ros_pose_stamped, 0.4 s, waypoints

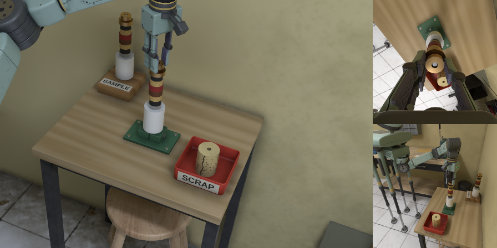R 772 -66 260, 0 0 -100, 97 -23 0, 30. Camera -56 -686 920, 66 41 -64, 59 -80 10
pose: {position: {x: 0.7723, y: -0.0660, z: 0.2604}, orientation: {x: 0.785, y: 0.620, z: 0.000, w: 0.001}}
gripper: {position: 0.0300}

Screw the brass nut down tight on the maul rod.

pose: {position: {x: 0.7723, y: -0.0661, z: 0.2604}, orientation: {x: 0.982, y: 0.187, z: 0.000, w: 0.000}}
gripper: {position: 0.0225}
